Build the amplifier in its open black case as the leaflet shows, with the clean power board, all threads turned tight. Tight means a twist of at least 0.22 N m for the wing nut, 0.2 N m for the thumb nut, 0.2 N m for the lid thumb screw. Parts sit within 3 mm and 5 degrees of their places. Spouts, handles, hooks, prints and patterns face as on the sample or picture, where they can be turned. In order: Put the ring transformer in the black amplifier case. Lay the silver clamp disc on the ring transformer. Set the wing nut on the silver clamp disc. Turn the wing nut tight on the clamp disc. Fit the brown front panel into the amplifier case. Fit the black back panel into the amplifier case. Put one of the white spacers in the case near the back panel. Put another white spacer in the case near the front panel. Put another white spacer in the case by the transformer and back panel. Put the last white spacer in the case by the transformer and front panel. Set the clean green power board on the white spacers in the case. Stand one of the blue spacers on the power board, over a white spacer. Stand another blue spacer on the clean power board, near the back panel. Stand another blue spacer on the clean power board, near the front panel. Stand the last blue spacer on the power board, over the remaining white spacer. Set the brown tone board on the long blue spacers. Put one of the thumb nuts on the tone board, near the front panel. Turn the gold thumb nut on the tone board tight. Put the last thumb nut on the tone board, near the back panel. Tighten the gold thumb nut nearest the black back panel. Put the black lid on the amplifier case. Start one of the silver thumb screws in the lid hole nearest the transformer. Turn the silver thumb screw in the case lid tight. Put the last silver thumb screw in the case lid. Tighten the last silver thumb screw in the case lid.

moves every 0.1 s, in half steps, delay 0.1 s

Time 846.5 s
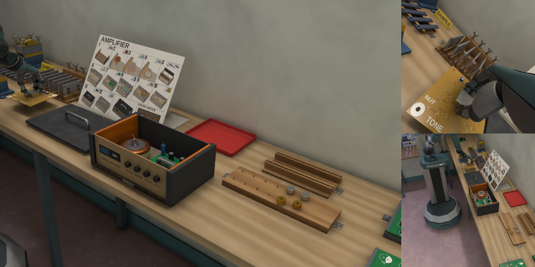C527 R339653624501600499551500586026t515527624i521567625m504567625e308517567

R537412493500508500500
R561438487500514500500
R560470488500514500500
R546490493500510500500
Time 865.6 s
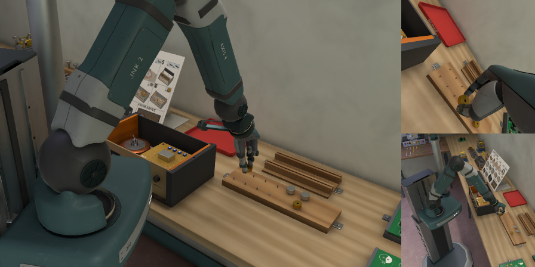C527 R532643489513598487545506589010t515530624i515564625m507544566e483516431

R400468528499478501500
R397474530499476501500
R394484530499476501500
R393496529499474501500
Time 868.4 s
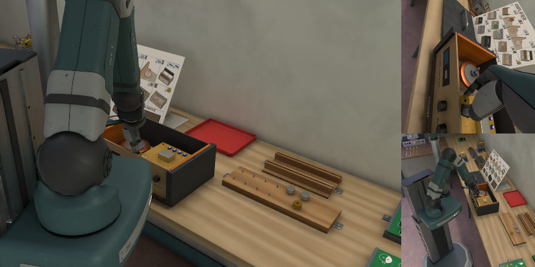C527 R459653509520598492480512597010t515529624i515564625m507545564e456519446

hold
R500500500
hold
hold
hold
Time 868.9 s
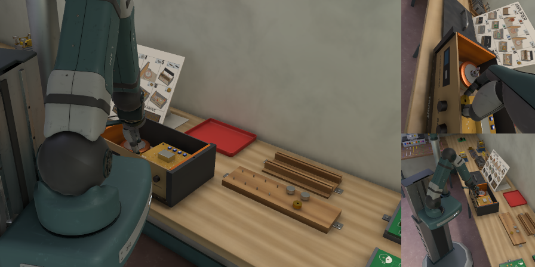C527 R459653510520598492480512597010t515529624i515564625m507545564e456519446

R500500500
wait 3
Ri501496499
Rt500503500i500498500
Rt500499500i500501500
Rt500498500i500502500
Rt500497500i500503500
hold
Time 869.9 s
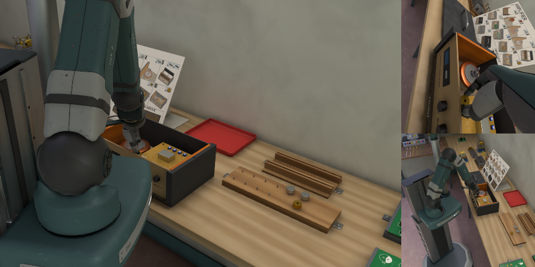C527 R459653510520598492480512597013t514527624i515565625m507545564e456519446

Ri500501500
Ri500501500m500499503
Rt501499500m500499506
R500490500i500501500m500499507
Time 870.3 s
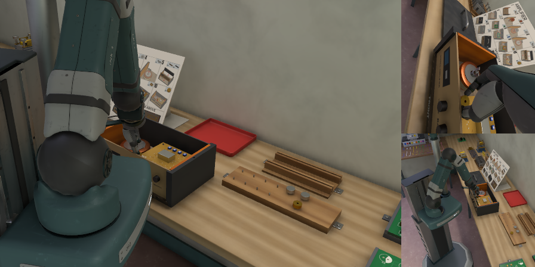C527 R459653510520598492480512597015t514526624i515568625m507544567e455519446

R500476500i500501500m500498504
R499458499m500499503
R499442499497500500500m500500502
R500444500
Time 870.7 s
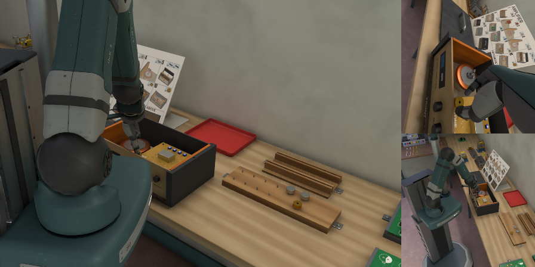C527 R459644509520598492479512597015t515525624i515569625m507542572e455514439

R500458500500500500500m500501502
R500476500
Rm499501502
hold
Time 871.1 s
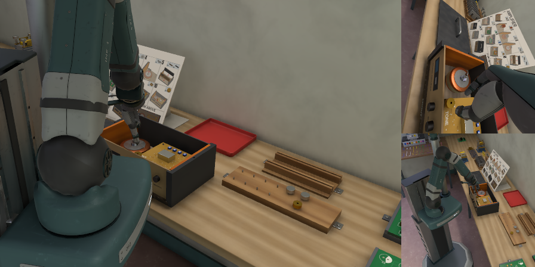C527 R459638509520598492479512597016t515525624i515569625m507543573e455512435

hold
hold
Rt500495501i500506502m500500505
Rt500483502i500516502m499502522
Rt500471500i503529500m498525543
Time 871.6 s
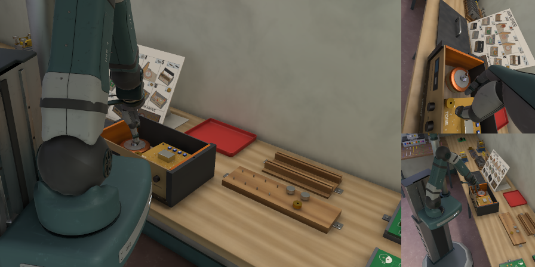C527 R459639510520598492479512597024t515520625i515575627m506543581e455512435

Rt500468498i502529498m498557545
Rt500477497i502521497m499560529
Ri504510498m500536509
Rt500496499m500517500
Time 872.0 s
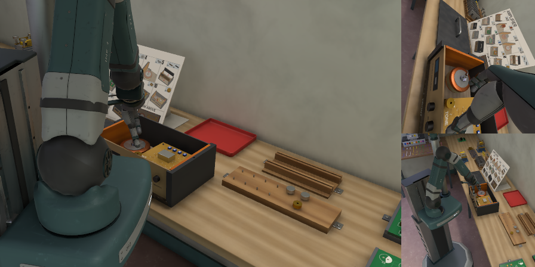C527 R459639510520598492479512597096t515489624i518605624m504600626e455512435

Ri503501500
R500498500497502500500
R501496499491506503500
R501492499481510506500
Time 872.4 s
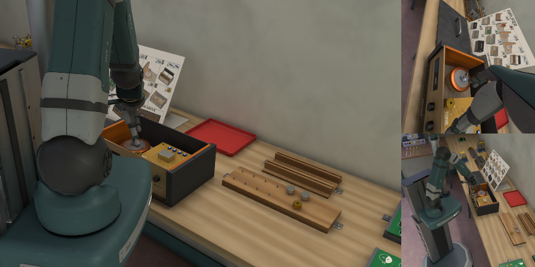C527 R459638509518598489481515597096t515488623i521606624m504606626e455512435

R501488499471518510500
R503484497464524511500
R503482497460526510500
R503484497457528510500
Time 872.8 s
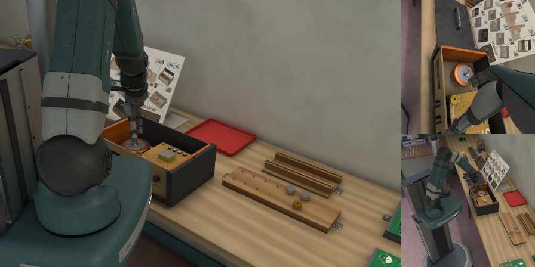C527 R459635508507593463494537593096t515488623i521606624m504606626e456514438

R502490496457528507500
R503504494463524504500
R502530496477516502500
R500554497490506501500
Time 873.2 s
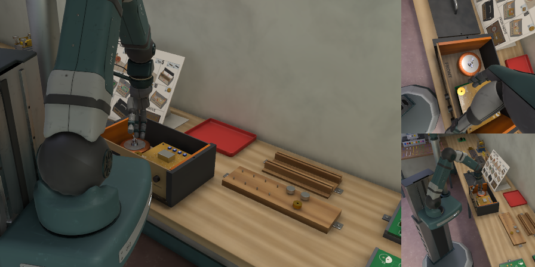C527 R459636506495581441507559580096t515488623i521606624m504606626e457519446

R499554499
R500540500
R500520500
hold
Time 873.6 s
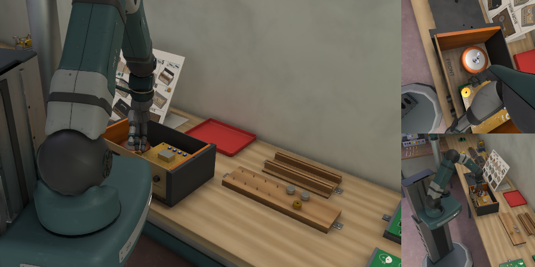C527 R459645506495580440507560579096t515488623i521606624m504606626e457523451

hold
R494500497
R461500487500490500500
R437500477500484500500
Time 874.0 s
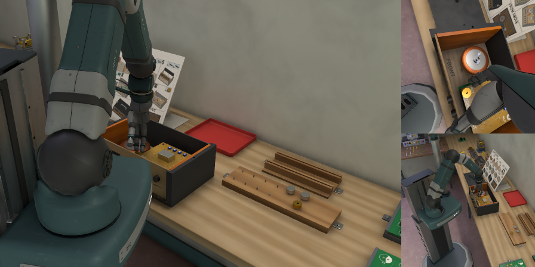C527 R456645505496580440505560580096t515488623i521606624m504606626e456523451

R483498470500496500500
R551498472500514500500
R591500489500524500500
R588502506499522501500m497496501
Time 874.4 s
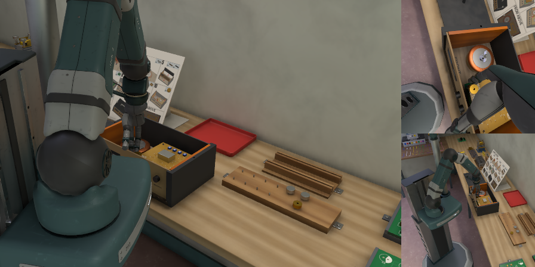C527 R460644501493580441509560580096t515488623i524609623m505610625e458521448

R523502525497506500500m498496501
R452500537500488500500m500499500
R410500515500478500500
R414500481500478500500
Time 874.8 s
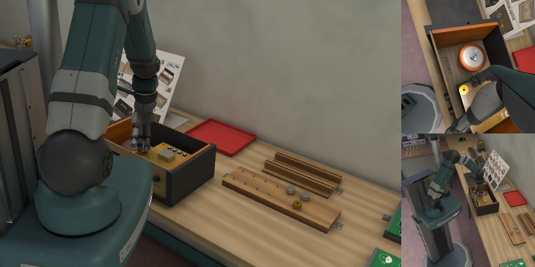C527 R456645506496580440505560580096t515488623i521606624m504606626e456523451

R480500464500496500500
R553498469500514500500
R591500489500524500500
R588500506500522500500m497495501
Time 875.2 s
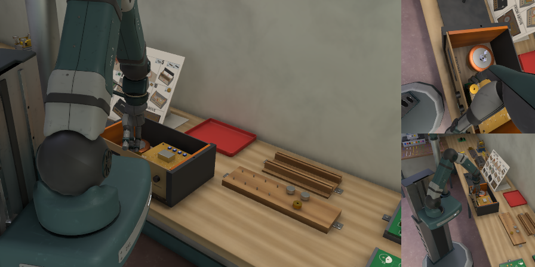C527 R460644501494580441509560580096t515488623i524609623m506610625e458521448

R525502524499506501500m498496501
R452500537500488500500
R409500517500478500500
R416500483500478500500
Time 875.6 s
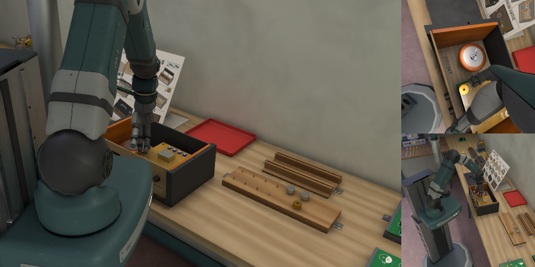C527 R455645506496580440505560580096t515488623i521606624m504606625e456523451

R483500464500496500500
R553498469500514500500
R591500489500524500500
R586502504499522501500m497496501
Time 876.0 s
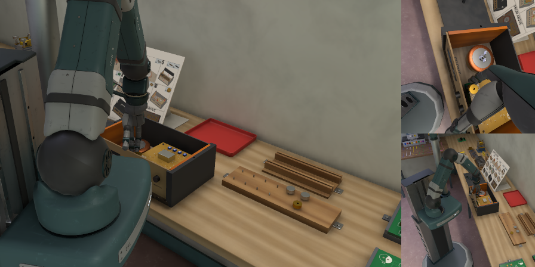C527 R460644501494580441509559580096t515488623i524609623m505609625e458521448

R525502524497506500500m499497501
R451500538500488500500
R409500517500478500500
R414500481500478500500
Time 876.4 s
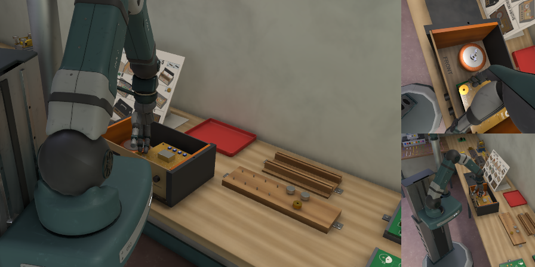C527 R455645506496580440505560580096t515488623i521606624m504606626e456523451

R483498464500496500500
R553498469500514500500
R591500489500524500500
R586502504499522501500m497495501
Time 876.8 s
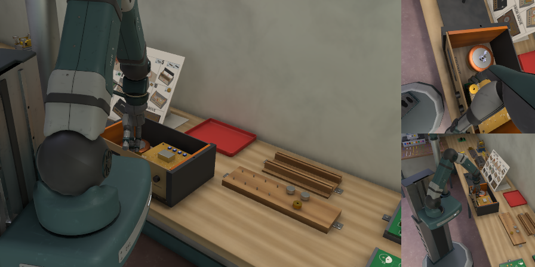C527 R460644501494580441509560580096t515488623i524609623m506610625e458521448

R525502524497506500500m498496500
R452500537500488500500m499499500
R409500517500478500500
R416500483500478500500
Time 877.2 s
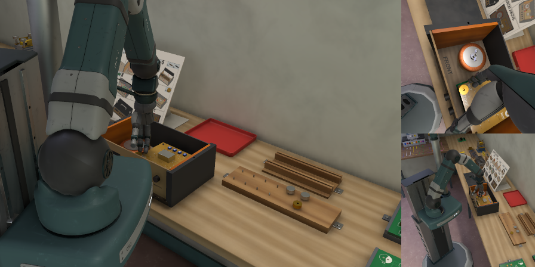C527 R456645506496580440505560580096t515488623i521606624m504606625e456523451

R483500464500496500500
R552498468500514500500
R590500488500524500500
R588502506500522500500m497495501
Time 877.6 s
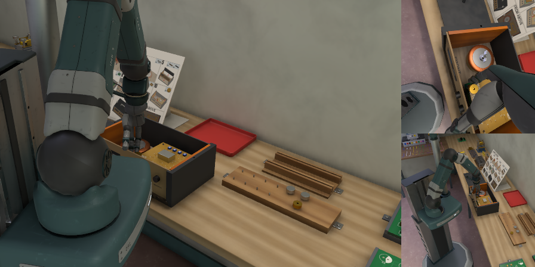C527 R460644501494580441509560580096t515488623i524609623m505610625e458521448

R526502525499506501500m498496501
R452500537499488501500m500499500
R407500515499478499500
R414500481500478500500
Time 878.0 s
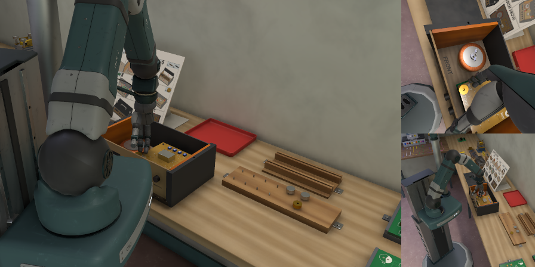C527 R456645506496580440505560580096t515488623i521606624m504606625e456523451

R483498464500496500500
R553498469500514500500
R591500489500524500500
R586502507500522500500m497496501
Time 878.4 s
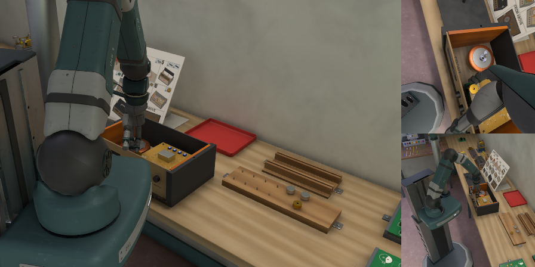C527 R460644501494580441509560580096t515488623i524609623m506610624e458521448

R525502524499506501500m498496501
R458500540499490501500
R449500531500488500500m499500500
R480500511
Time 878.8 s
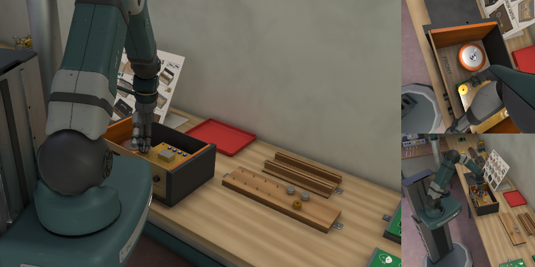C527 R459645507494580440508560579096t515488623i521606624m504606625e458524452

hold
R501500499500500500500
R492500497500498500500
R460500483500490500500
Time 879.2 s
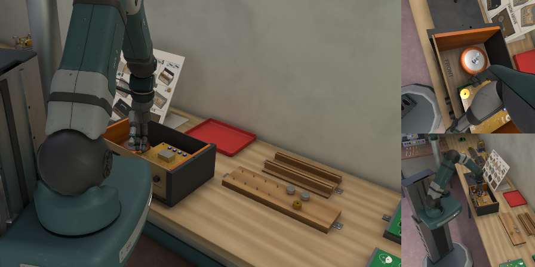C527 R458645507495580440507560580096t515488623i521606624m504606625e457524452

R437498471500484500500
R481500465500496500500
R551500469500514500500
R592500488500524500500
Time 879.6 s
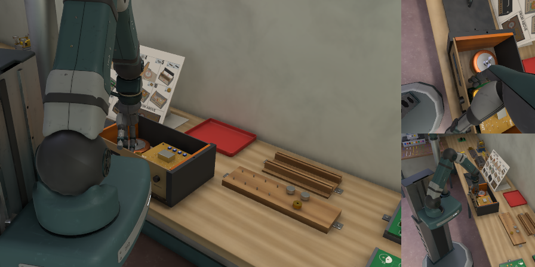C527 R456645501496580441505560580096t515488623i521606624m507611624e456521448

R586500507499522501500m497495501
R523502525497506500500m499496501
R452500537500488500500
R410500515500478500500
